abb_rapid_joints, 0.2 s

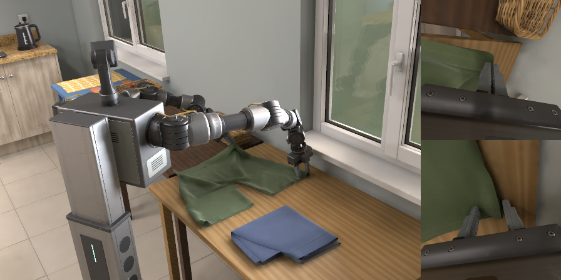R joints 88 38 -126 51 -50 12 -131, 648 -521 780, 18 -10 -98, 87 -46 20, 43. L joints 87 -14 -114 50 -40 -13 39, 698 -133 854, 55 -29 -78, 69 -37 62, 3. Torso joints 705. Base. Camera -1107 -1103 1836, 77 47 -43, 48 -87 -8
T_ROB_R: MoveAbsJ [87.6,38.2,-126.0,50.5,-50.3,12.5,-130.6], vmax, fine, tool0;
T_ROB_R: g_MoveTo 43.3;
T_ROB_L: MoveAbsJ [86.5,-14.3,-114.2,50.2,-40.1,-13.1,39.1], vmax, fine, tool0;
T_ROB_L: g_MoveTo 3.1;
Set_torso [704.6];
Set_base [0.0,0.0,0.0];

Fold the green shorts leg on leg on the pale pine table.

T_ROB_R: MoveAbsJ [87.2,38.4,-125.9,51.3,-50.0,11.9,-130.3], vmax, fine, tool0;
T_ROB_R: g_MoveTo 26.4;
T_ROB_L: MoveAbsJ [86.4,-14.5,-114.3,49.7,-40.0,-12.8,38.9], vmax, fine, tool0;
T_ROB_L: g_MoveTo 0.0;
